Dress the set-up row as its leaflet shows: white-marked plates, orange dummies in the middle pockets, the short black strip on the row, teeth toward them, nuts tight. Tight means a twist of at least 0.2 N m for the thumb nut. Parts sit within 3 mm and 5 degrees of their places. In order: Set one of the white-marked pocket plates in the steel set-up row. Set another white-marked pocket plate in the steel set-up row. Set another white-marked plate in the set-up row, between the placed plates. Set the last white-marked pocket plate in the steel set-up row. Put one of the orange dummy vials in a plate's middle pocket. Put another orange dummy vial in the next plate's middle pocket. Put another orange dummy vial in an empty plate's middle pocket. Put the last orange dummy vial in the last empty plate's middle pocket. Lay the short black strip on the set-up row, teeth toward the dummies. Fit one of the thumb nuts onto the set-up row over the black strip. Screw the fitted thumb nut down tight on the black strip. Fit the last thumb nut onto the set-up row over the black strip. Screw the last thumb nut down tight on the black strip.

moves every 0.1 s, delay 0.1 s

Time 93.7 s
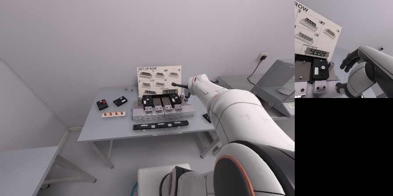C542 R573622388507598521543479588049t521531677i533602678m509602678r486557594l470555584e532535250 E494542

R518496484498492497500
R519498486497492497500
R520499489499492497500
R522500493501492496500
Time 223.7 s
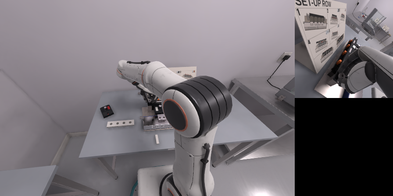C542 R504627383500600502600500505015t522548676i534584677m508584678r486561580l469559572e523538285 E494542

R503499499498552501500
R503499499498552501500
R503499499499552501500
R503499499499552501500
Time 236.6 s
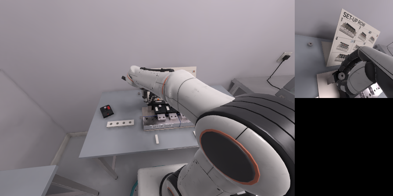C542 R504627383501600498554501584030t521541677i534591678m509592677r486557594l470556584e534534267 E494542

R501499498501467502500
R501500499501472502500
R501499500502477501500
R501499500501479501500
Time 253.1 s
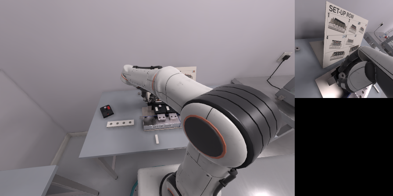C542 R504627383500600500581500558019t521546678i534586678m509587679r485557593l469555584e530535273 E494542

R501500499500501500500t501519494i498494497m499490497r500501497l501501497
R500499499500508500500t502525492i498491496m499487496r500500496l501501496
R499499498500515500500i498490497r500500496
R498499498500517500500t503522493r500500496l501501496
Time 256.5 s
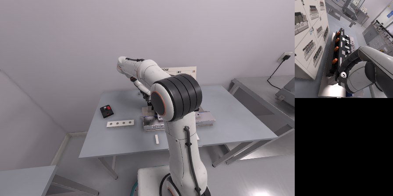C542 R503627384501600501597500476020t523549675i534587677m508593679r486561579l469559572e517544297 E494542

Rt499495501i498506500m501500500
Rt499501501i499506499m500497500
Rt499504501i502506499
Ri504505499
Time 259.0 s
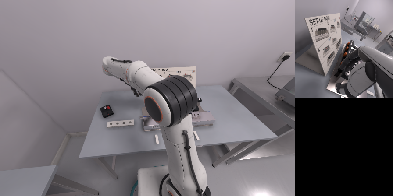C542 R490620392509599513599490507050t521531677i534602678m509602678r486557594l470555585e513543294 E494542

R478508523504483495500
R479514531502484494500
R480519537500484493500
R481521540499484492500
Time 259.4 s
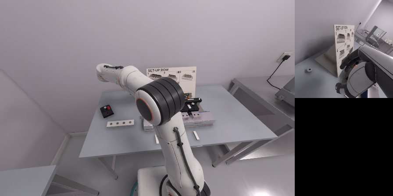C542 R481625404514597519593481530050t521531677i534602678m509602678r486557594l470555585e508546297 E494542

R483521541499485492500
R487521541497487493500
R492520542494489495500
R499519541492491498500
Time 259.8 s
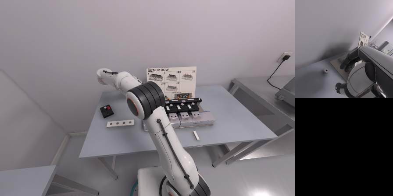C542 R474635421522596517582473550050t521531677i534602678m509602678r486557594l470555585e499557308 E494542

R506518537491493500500
R510515531492495501500
R511512524494496501500
R509507515496497502500
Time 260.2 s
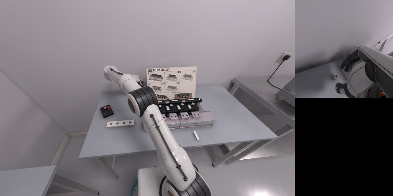C542 R476642435522597505577480561050t521531677i534602678m509602678r486557594l470555585e496570321 E494542

R508504509
hold
hold
R501498500500500500500
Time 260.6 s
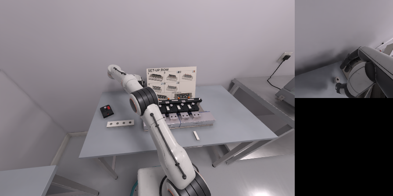C542 R478644439521598502576482563050t521531677i534602678m509602678r486557594l470555585e497574325 E494542

hold
R502500499
hold
hold
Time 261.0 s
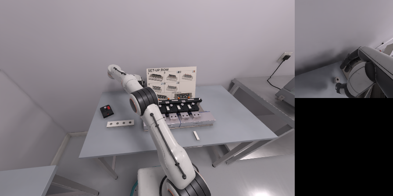C542 R478644439521598502576483563050t521531677i534602678m509602678r486557594l470555585e497574325 E494542

hold
hold
R504508498500500505500t500505500i500494500m500495500
R508517497499500509500
R509519498499500511500t500505500i500494500
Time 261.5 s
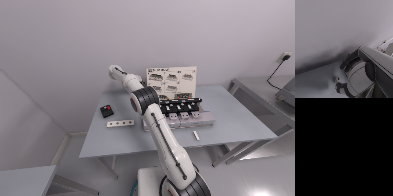C542 R479647438517599502576486563044t521533677i534599678m509599678r486557594l470555585e498573324 E494542

R506515498499500512500t500504500i500494500m500495500
R505511498500500510500t500504500i500494500
R503507499500500507500t500504500i500494500m500495500
Rt500504500i500494500m500495500
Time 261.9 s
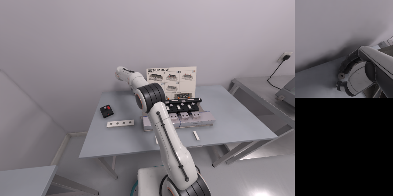C542 R480654438502600500578498563032t521538677i534591678m509594678r486557594l470555585e503568323 E494542

Rt500505500i500494500m500495500
Rt500505500i500494500m500495500
Rt500505500i500493500m500495500
Rt500505500i500493499m500495500
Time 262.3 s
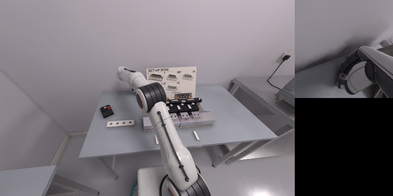C542 R480655438500600500578500563020t521544677i534584679m509587678r486557594l470555585e504567323 E494542

Rt500500499i500499499m500499500
Rt501512497i498494498m499496498r500500498l500500498
Rt502524492i497489496m499491495r500500496l501500496
Rt503532488i497484494m499487493r500500496
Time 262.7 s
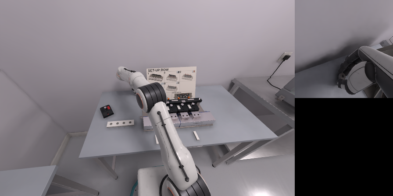C542 R480655438500600500578500563017t521545676i534582678m509585678r486557593l470555584e504567323 E494542

Rt503530489r500500496l501501496
Ri497483493m500486494r500500496l501501496
R501498499r500501496
R498492499500500498500i496485495r500501496l500501497
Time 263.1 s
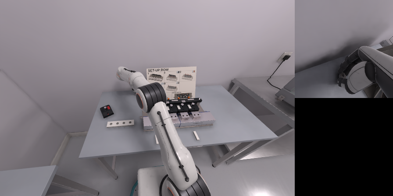C542 R480655438500600500578500563013t522548676i535580678m509586677r486557587l470556579e504567323 E494542

R494484498501500494500r500501496l500501497
R487473498501500490500
R482464497501500488500i496485494r500501496l500501497
R483465497501500489500
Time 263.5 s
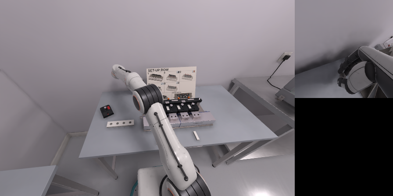C542 R476646438511599501577491563013t522548676i535580678m509586677r486558583l470557575e500569323 E494542

R489473498501500492500
R495485499500500495500r499502499l500501498
hold
hold
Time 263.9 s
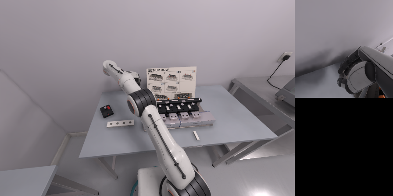C542 R472637437521598502576482563013t521548676i535580678m509586677r486559580l469559573e494575324 E494542

Rr500502499
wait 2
R501496494501499501500
R501493487503497501500
R501488478505494501500
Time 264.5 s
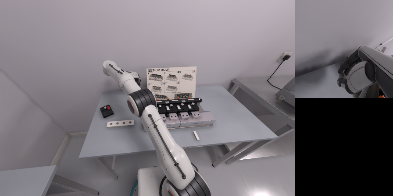C542 R473637436521598502576483563013t521548676i535580678m509586677r486561579l469559572e495574323 E494542

R500486471506493501500
R502483465505492501500
R506482461503490501500
R511481457501488500500
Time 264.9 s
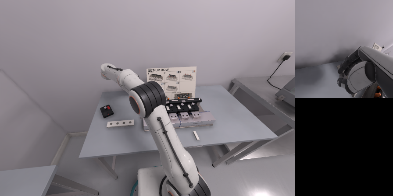C542 R473631426519597513569478569013t521548676i535580678m509586677r486561579l469559572e502556309 E494542

R517480454498488499500
R522479453495487497500
R525479454493487495500
R528482459492486494500
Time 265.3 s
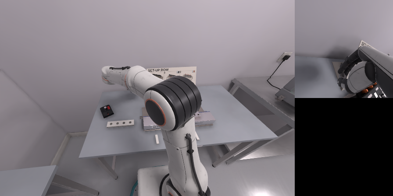C542 R479623407518597515554477581013t521548676i535580678m509586677r486561579l469559572e516541288 E494542

R532485466492486495500
R538488475492485496500
R542493485493484497500
R545496491493483498500
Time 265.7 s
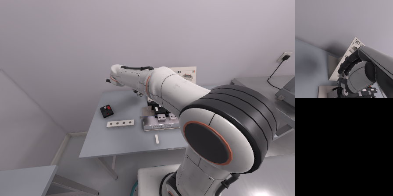C542 R492617392522597510532483593013t521548676i535580678m509586677r486561579l469559572e531535270 E494542

R547497494494483499500
R547497496495483499500
R546498496495483498500
R544498496495484498500
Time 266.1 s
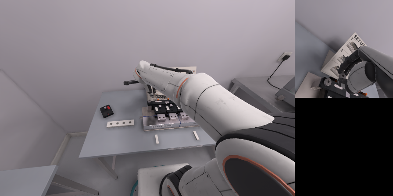C542 R512616389522597507506492600013t521548676i535580678m509586677r486561579l469559572e538535257 E494542

R540498496496485498500
R539498497497486497500
R538498497497486497500
R537499496497486497500
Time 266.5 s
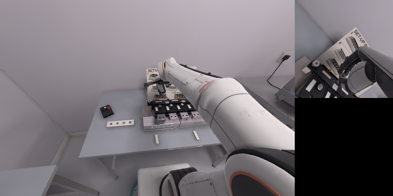C542 R530615387524597506481499598013t521548676i535580678m509586677r486561579l469559572e537535250 E494542

R536499497497486497500
R536500498496485498500
R536499500497485499500
R536500501497484500500
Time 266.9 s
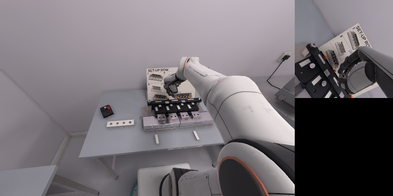C542 R546615386525597507460504592013t521548676i535580678m509586677r486561579l469559572e535535252 E494542

R536499502497483501500
R537500504497482502500
R538500504496481502500
R538501504496481502500
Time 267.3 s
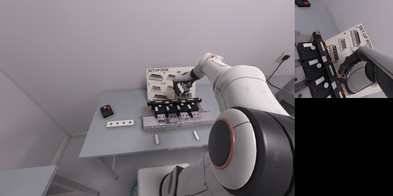C542 R561615387521597510438506578013t521548676i535580678m509586677r486561579l469559572e536534263 E494542

R537501504496482501500
R537501504495482501500
R537501504495482501500
R535503504495482501500
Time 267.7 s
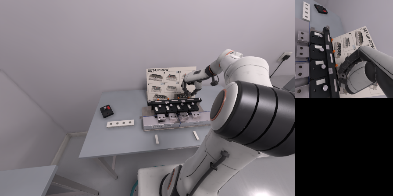C542 R577615389515598511418507557013t521548676i535580678m509586677r486561579l469559572e545536279 E494542

R532505503494483502500
R528509503494483503500
R526511504493483504500
R522512503493486505500
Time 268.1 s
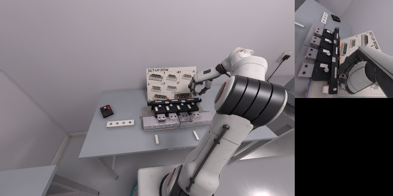C542 R591617391509599508405505532013t521548676i535580678m509586677r486561579l469559572e559544295 E494542

R517512503494488505500
R512509502495491503500
R507505501496494501500
R502502499
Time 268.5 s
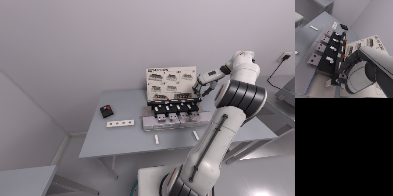C542 R598621392500600502401499513013t521548676i535580678m509586677r486561579l469559572e570555308 E494542

Rt503527490i496484493m499484493
R499499499499500499500
R499499499
hold
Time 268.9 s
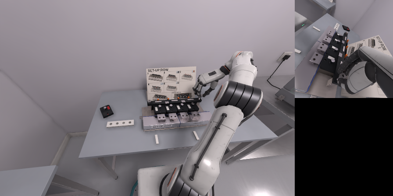C542 R599622392500600500401500511013t522548676i535579678m509585677r486561579l469559572e571557311 E494542

hold
R500500499
R500503499
R500503499
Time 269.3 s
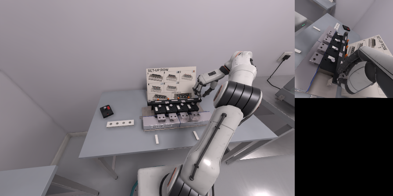C542 R599622392500600500401500511013t522548676i535579678m508585677r486561579l469559572e571557311 E494542

R500502499
R500502499
R499502499
R499503499
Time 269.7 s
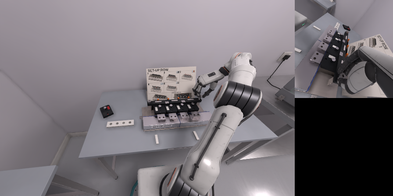C542 R599624392500600500401500511013t522548676i535579678m508585677r486561579l469559572e571558311 E494542

R499503499
hold
hold
hold
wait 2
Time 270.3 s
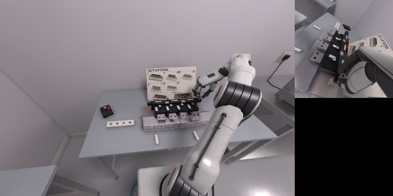C542 R599625392500600500401500511013t522548676i535579678m508585677r486561579l469559572e571558311 E494542

R499498499
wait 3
R498501498
R497502498
R498502498
R498502499
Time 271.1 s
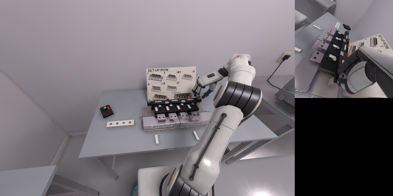C542 R599626392500600500401500511013t522547676i535579677m508584677r486561579l469559572e571557311 E494542

hold
R498500499500502501500t502530490i496487495m500486494
R498499498500512500500
R498499498500525500500
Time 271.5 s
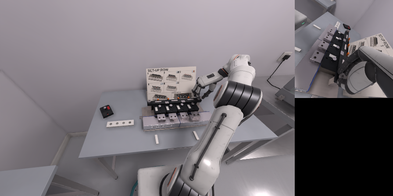C542 R599627392500600500401500512013t521546676i535578677m508584677r486561579l469559572e571557310 E494542

R498500498501536500500
R498499498501543500500
R498499498501546500500
R497499498502545499500
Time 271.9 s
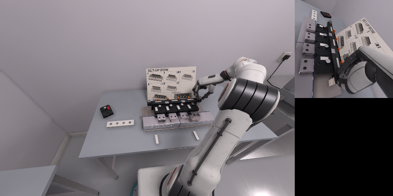C542 R599627392500600498419501558013t520546676i534578677m509585677r486561579l469559572e564547299 E494542

R497499498502542499500
R498499497502538499500
R498499498502536499500t506529489m499484492
R498499498501532499500
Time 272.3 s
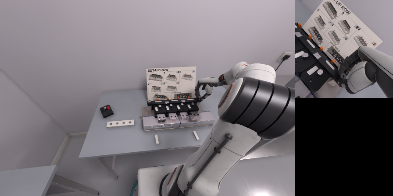C542 R598627392499600499469501595013t519548676i534578677m509586678r486561579l469559572e552538284 E494542

R498499497501527499500
R499499497500524498500
R499499497500523498500
R499499498500523499500t505526491i496485494m500481492
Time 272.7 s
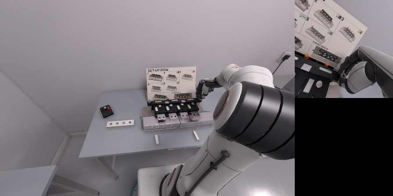C542 R598627392499600500513500599013t520549676i534579678m508588678r486561579l469559572e544536275 E494542

R499499497500523499500
R498499497500522499500
R498499497499522500500
R498499497499522500500
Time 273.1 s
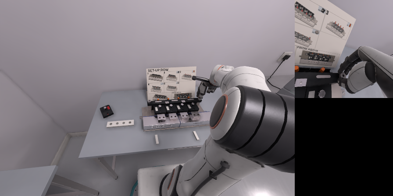C542 R598627392500600501545499589013t521549676i535580678m510588678r486561579l469559572e541535272 E494542

R498499497499523499500
R498499496499525500500
R499499496499526500500t505525491i495483493m498480491
R499499497499528500500
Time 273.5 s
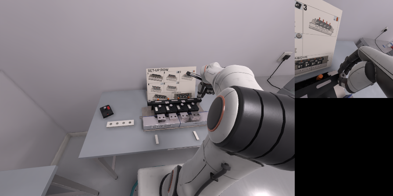C542 R598627392499600501573500568013t521550676i535581678m510588678r486561579l469559572e540535272 E494542

R498499497498535500500
R498499496498544500500
R499499496498548500500t500524491i495479492
R499498496498549500500
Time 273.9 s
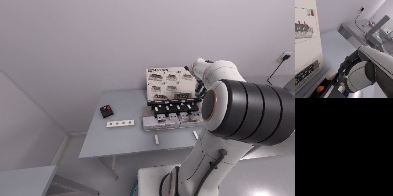C542 R598627392500600502597500522013t526550676i535583679m508586677r486561579l469559572e541537282 E494542

R498498496498547500500t496525491m500485493
R498498496498546501500
R498498496498545501500
R497499495499544501500
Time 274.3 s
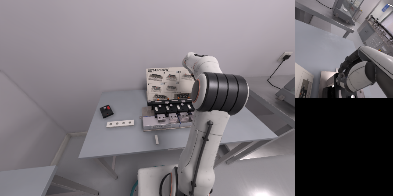C542 R599627392501600502588500453013t527549676i535582679m508583677r486561579l469559572e544544302 E494542

R497499495499541502500t494527489i495481492m500488493
R497498496499535502500
R496498496499529502500
R495498496499527501500t494530489i497483493m500490495
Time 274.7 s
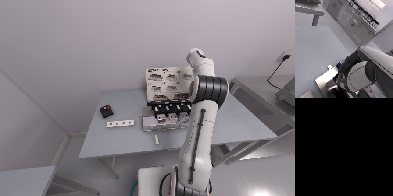C542 R599627392501600501546500411014t526546677i534580678m509582676r486561579l469559572e550556318 E494542

R495498496499522501500
R495498497
R495499497500503501500t500532488i496486495m499490496
hold
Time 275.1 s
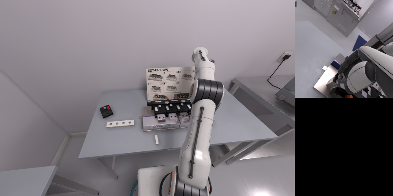C542 R599627392501600500518500402014t524545677i535579677m509582676r486561579l469559572e555563325 E494542

hold
R497498499t498518495i498492497m500495498
R498498501t498501500i500499500m501500500
R498498501500498501500t498498500i500500499m500501499
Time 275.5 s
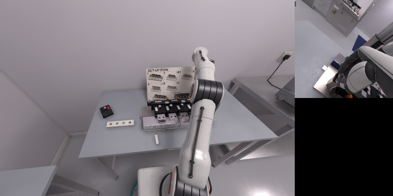C542 R599627392501600500518500402014t526546677i534580678m509582676r486561579l469559572e555564325 E494542

R498498500500495501500t498497500i500500499m500501499
R498498500500487500500t499497500i500500499m500501499
R498498499500479500500t499497500i499501500m500502500
R499498499500472500500t499496500i500509500m500507501r500499502l500499502
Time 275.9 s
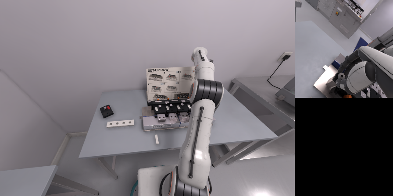C542 R599626393500600500527500404019t525543677i535583678m509585676r486561579l469559572e554563325 E494542

R499498500501466500500t498498500i500510499m500509501r500499506l501497507
R498498500501463499500t498500500i499508499m500505501r500498505l501498506
R499498499501459499500t498501500i499502500r500497509l501498508
R499498499501457499500r500499505
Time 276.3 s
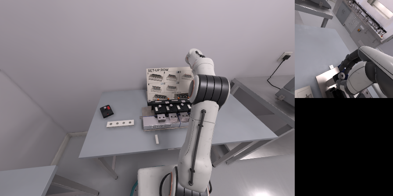C542 R599626393499600499569500428031t523540677i535593678m509593677r486560585l469556577e548552314 E494542

R499497499501455500500r499501505l501499506
R498497498501453500500t499500500r500500503l501500503
R499498498502453499500r500498504
R499498498502454499500r500499502
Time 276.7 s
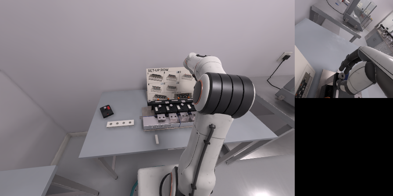C542 R599626393499600498599501487030t522541677i534592678m509592678r486559591l470555584e543540294 E494542

R499498498502454500500r500499501
R499498498502459500500
R500498498502468500500
R500498499502474500500
